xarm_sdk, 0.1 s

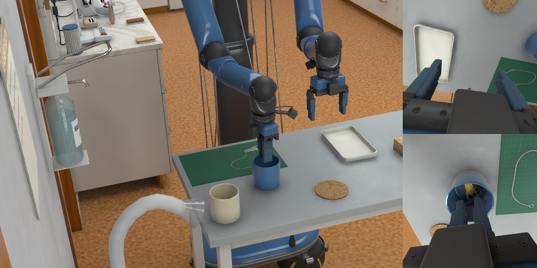R 601 -134 102, 1 0 -100, -100 -8 -1, 17. L 560 87 185, 0 0 -100, 0 -100 0, 94. Base. Camera 2128 -687 1066, -86 20 -47, 27 96 -8
right.set_servo_cartesian([600.6, -133.6, 102.0, -179.7, 0.0, -85.3])
right.set_gripper_position(150)
left.set_servo_cartesian([559.6, 87.0, 185.4, -180.0, 0.0, 0.0])
left.set_gripper_position(850)
base.move(0.0, 0.0, 0.0)

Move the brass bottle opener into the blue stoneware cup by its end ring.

right.set_servo_cartesian([596.8, -134.9, 143.6, -178.3, 0.4, -85.3])
right.set_gripper_position(512)
left.set_servo_cartesian([559.4, 86.8, 185.6, -180.0, 0.0, 0.0])
base.move(-0.1, -0.1, 0.0)
